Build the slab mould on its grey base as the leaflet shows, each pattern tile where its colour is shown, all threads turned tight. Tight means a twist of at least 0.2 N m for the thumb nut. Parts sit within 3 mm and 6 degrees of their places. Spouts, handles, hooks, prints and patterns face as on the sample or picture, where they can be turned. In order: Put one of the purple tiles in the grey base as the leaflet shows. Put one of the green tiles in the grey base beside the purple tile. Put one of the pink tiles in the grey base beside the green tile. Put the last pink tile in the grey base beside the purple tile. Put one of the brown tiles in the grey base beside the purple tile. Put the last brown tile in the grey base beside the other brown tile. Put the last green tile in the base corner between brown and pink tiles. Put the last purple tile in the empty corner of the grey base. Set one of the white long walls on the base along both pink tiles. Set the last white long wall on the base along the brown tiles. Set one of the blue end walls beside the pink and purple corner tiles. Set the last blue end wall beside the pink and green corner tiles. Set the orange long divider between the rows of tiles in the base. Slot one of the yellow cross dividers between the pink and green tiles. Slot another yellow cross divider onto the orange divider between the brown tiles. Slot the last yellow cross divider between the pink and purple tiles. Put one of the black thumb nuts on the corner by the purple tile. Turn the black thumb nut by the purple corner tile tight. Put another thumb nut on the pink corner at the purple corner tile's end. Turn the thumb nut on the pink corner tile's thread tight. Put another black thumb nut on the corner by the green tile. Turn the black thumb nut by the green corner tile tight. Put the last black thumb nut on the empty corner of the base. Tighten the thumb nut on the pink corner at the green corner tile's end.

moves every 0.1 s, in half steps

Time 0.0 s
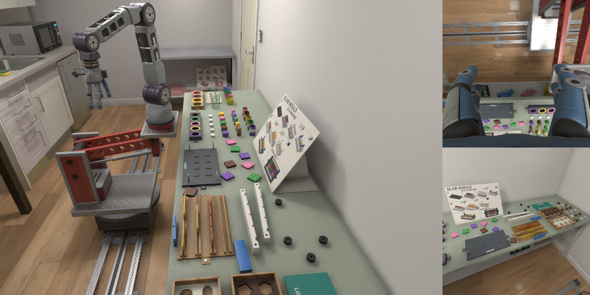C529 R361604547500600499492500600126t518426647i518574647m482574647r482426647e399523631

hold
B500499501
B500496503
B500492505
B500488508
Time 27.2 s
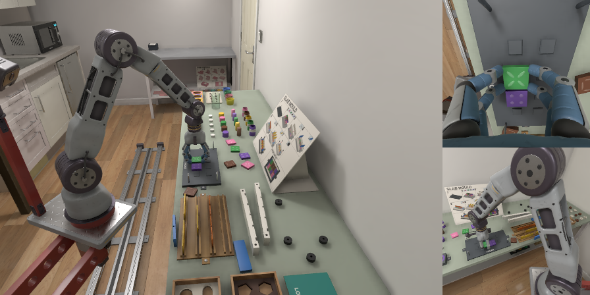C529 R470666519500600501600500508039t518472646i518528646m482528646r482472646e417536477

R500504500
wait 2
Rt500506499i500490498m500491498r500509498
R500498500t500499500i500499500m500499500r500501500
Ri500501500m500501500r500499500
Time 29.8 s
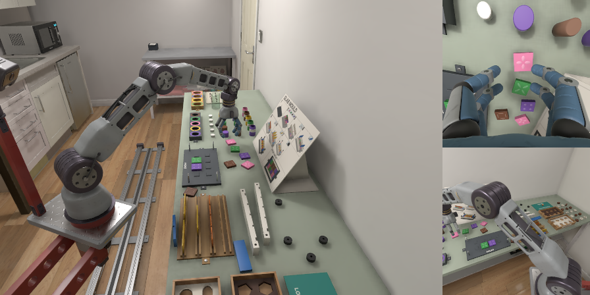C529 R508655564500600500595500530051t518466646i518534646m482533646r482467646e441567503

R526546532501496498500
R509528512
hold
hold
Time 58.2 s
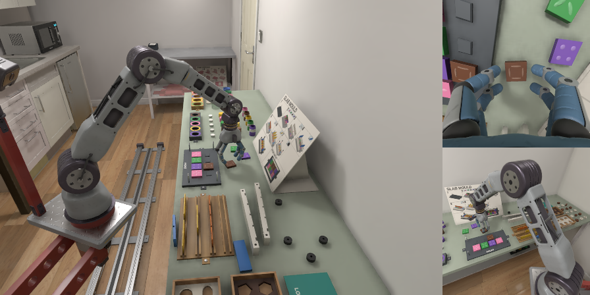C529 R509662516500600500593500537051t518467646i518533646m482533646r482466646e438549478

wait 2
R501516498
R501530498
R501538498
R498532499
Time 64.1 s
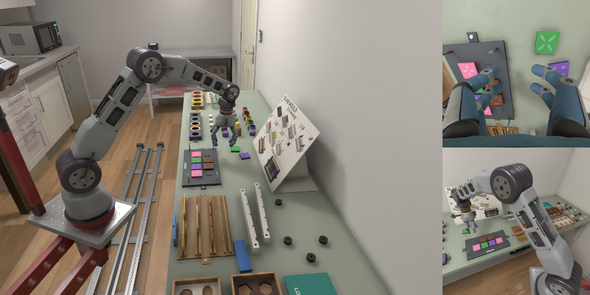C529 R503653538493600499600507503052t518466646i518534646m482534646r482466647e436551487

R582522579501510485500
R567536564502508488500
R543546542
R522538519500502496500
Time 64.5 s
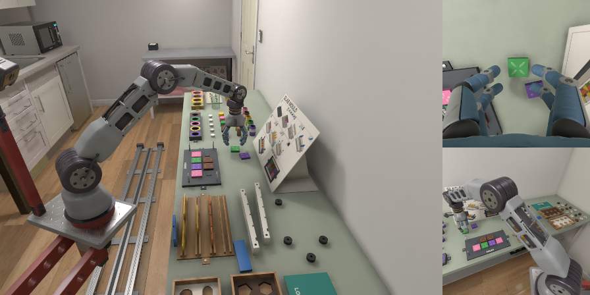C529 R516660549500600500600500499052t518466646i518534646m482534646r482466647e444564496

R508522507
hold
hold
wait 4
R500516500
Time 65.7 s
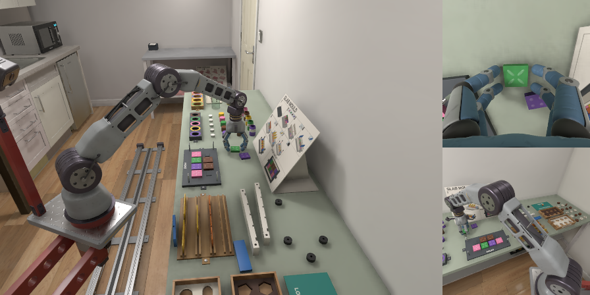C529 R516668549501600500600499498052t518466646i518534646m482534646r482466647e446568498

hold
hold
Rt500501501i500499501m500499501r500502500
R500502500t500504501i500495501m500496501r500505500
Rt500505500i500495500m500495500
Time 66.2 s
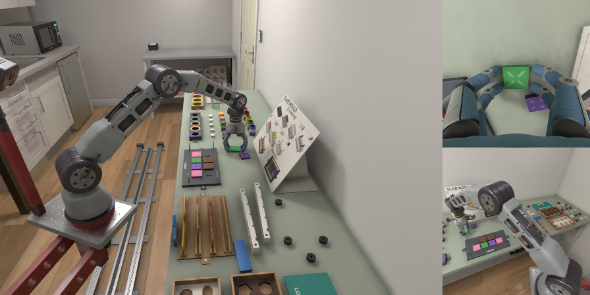C529 R516669549501600500600499498050t518467647i518533647m482533647r482468647e447569498

Rt500505500i500495500m500495500r500505500
Rt500503499i500496499m500496499r500504499
R500498500t500508498i500489497m500489497r500511497
R498480499t500513496i500482495m500482495r500518495
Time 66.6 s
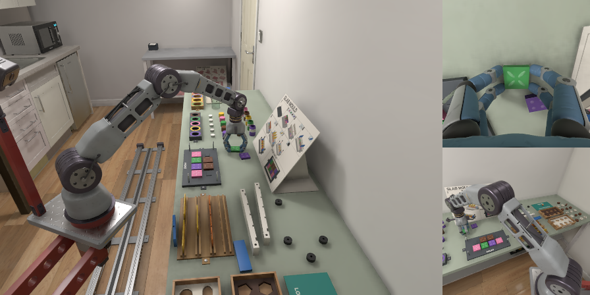C529 R516669549501600500600499498041t518472646i518529646m482529646r482472646e446568498

R495454497t500514496i500480494m500480494r500520494
R484422491501498503500i500481495
R468408483500496504500
R443414471500494509500
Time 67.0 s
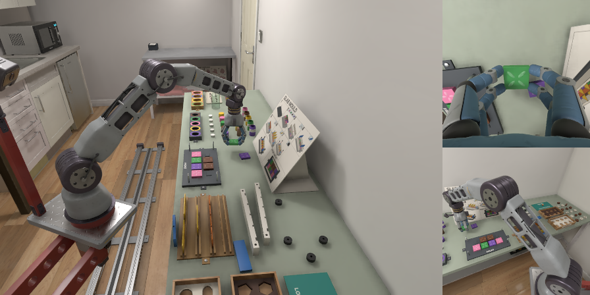C529 R514658548500600500600500499039t518473646i518528646m482528646r482473646e442561494

R419438460498494512500
R405470453499492515500
R400498450498492517500
R406530451498492517500
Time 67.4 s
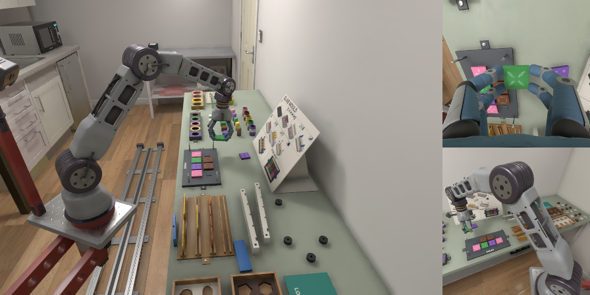C529 R495648539490600499599510505039t518473646i518528646m482528646r482473646e432548487

R420552458499494513500
R448562474500496509500
R474556488
R493536496
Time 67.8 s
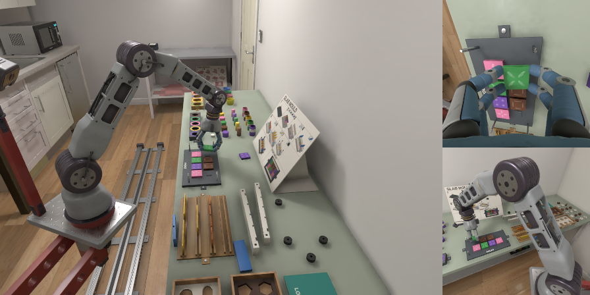C529 R483659533484599498598516508039t518473646i518528646m482528646r482473646e430546486

hold
hold
hold
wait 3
R500510500501498503500
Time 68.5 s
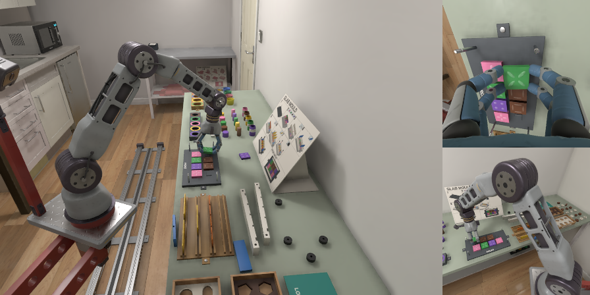C529 R483661533484599498598516508039t518473646i518528646m482528646r482473646e430547486

R498518499
R498524499502500501500
R498520499
R500514500
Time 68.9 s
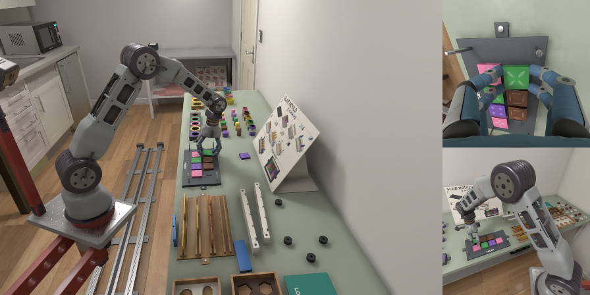C529 R483665533483599499598517508039t518473646i518528646m482528646r482473646e432548487

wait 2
Rt500506498i500491498m500490498r500510498
R502500501t500501500i500499500m500499500r500501500
Rt500499500i500501500m500501500r500499500
hold
Rt500499500i500501500m500501500r500500499
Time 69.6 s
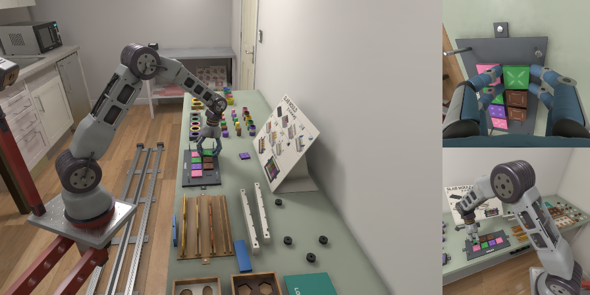C529 R483665533483599499598517508043t518471646i518530646m482530646r482470646e432549487

Ri500501500m500501500r500499500
R500500500t500497500i500504500m500504500r500497500
R500496500i500504500m500505500r500497500
R500488500i500504500
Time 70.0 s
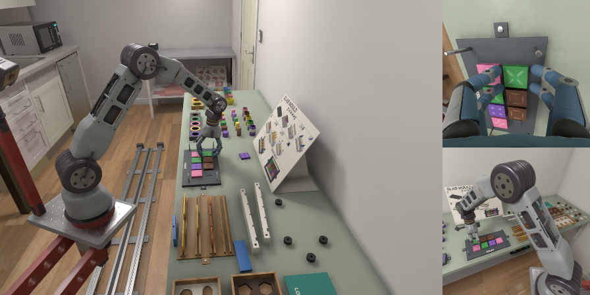C529 R483665533483599499598517508049t518468646i518533646m482533646r482468646e432548487

R504478500t500499500i500501500m500501500
R527466501499496497500t500499500r500499500
R555460500501494494500
R584466500503492490500t500499500
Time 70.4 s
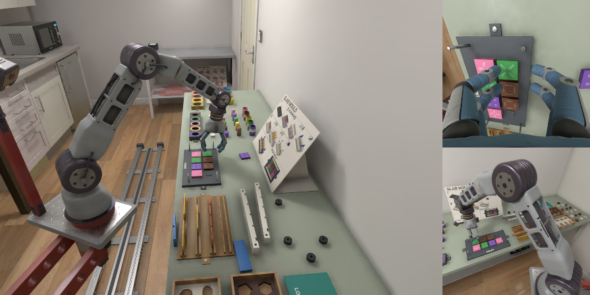C529 R490658533486599499598514511051t518467646i518534646m482534646r482467646e432548486

R602480501502490488500
R611496501502488488500
R613502502502488488500
R611510501502490488500
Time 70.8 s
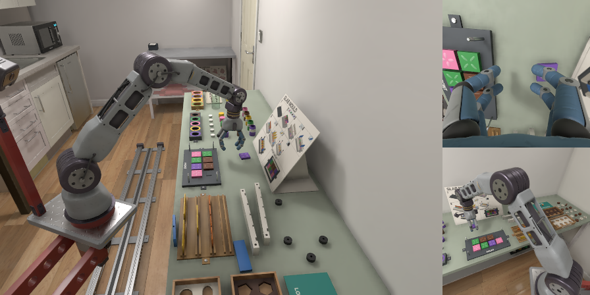C529 R510656533493600500598507518051t518466646i518534646m482534646r482467646e441556487

R604516502501490487500i500500501m500500501
R577526501501492489500
R549530502500494491500
R522520501
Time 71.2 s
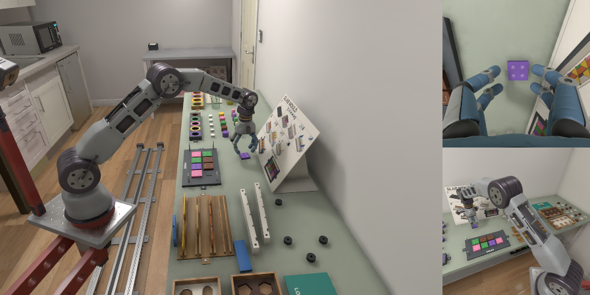C529 R527661533500600500597500524051t518466646i518534647m482534647r482467646e450565488

hold
hold
hold
hold
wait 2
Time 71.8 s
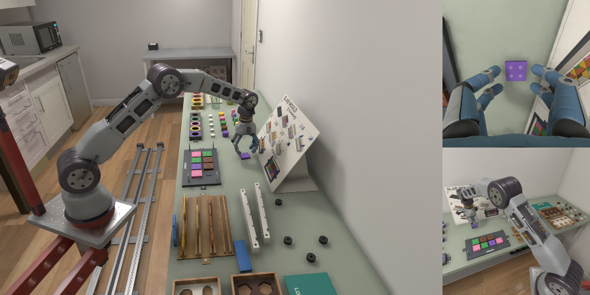C529 R527662533501600500597499524051t518466646i518534647m482534647r482467646e450566488

R500516500
R501530498500502500500
R501540498
R500534500
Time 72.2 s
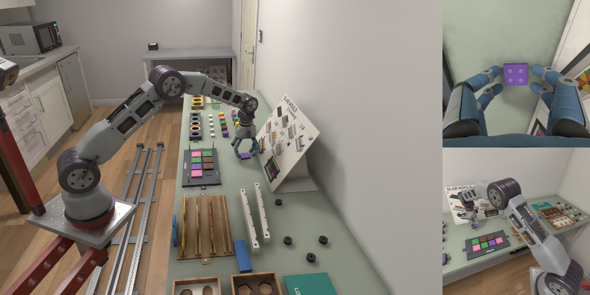C529 R527667533501600500597499523051t518466646i518534647m482534647r482467646e451568489

R500524500
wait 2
Ri500501500m500501500
hold
Rt500503501i500496500m500496500r500503501
R498502499t500505500i500495500m500495500r500504500
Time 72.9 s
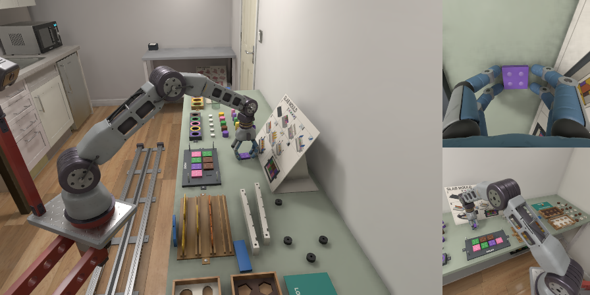C529 R527669533501600500597499523048t518468647i518532647m482532647r482467646e452568489

R498500499t500505500m500495500
Rt500501500i500499500m500499500r500501500
Rt500506499i500491498m500491498r500508499
Rt500511497i500483496m500484496r500516497
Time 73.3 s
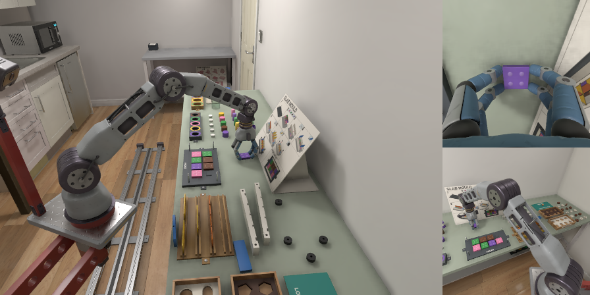C529 R527669533501600500597499523041t518471647i518528646m482528646r482471646e452568489

R498488499t500515496i500479494m500479494r500520494
R496468498i500481494m500481494
R487442486501502503500i500482495r500518495
R469424469500504504500t500512496i500483495m500483495r500517495
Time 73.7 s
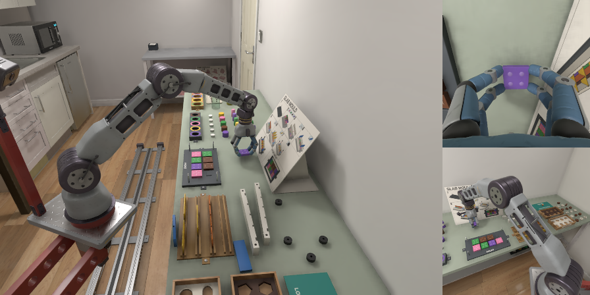C529 R525661531500600500597500522039t518472646i518528646m482527646r482472646e450565488

R448424449499506506500t500511497i500484496m500484496r500515496
R431442435500506509500i500485496m500485496
R421466423499508511500
R416482420499508511500
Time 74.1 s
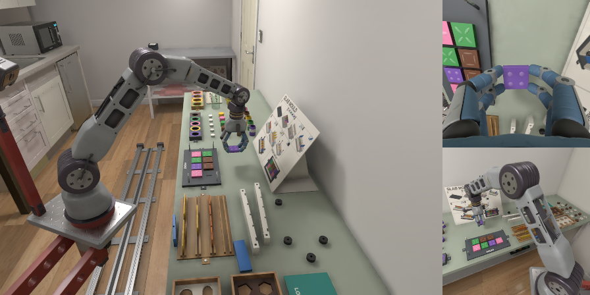C529 R511651518495600500598505518040t518472646i518528646m482527646r482472646e440551479

R414494419498510512500
R414502419498510512500
R416514420496508511500
R421528423497508510500
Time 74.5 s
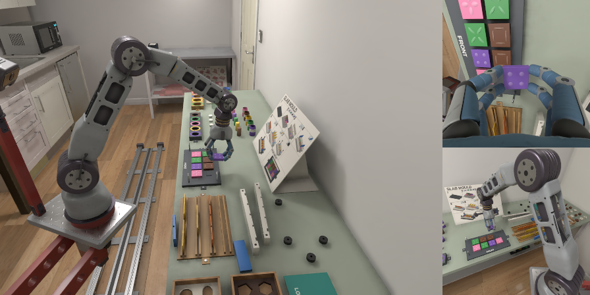C529 R494652501487599499599513511040t518472646i518528646m482527646r482472646e430540470

R436540438498506508500
R460546460499504506500
R480540482
R494522494
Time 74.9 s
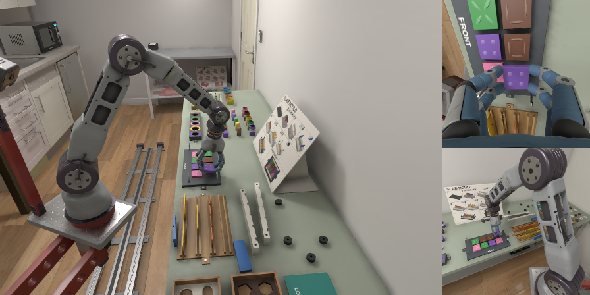C529 R486660494484599499598516509040t518472646i518528646m482527646r482472646e429539467

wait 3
R500500500
hold
hold
R501508498
R502518496502500501500
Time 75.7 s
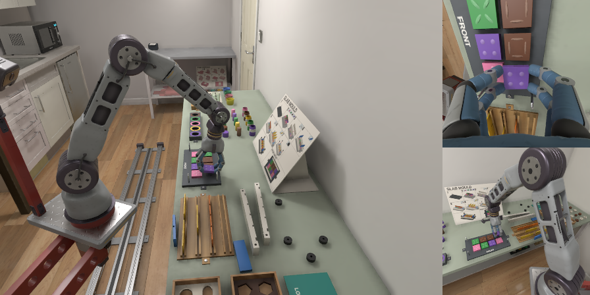C529 R486661494484599499598516509040t518472646i518528646m482527646r482472646e429539467

R502524496
R503520499
R500512500
R500506500
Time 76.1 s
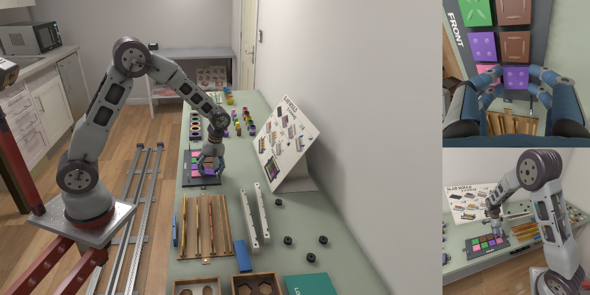C529 R486665494483599500598517509040t518472646i518528646m482527646r482472646e431541467

hold
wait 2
R499500502t500506498i500492498m500492498r500508498
Rt500499500i500499500m500499500r500501500
Ri500501500m500501500r500499500
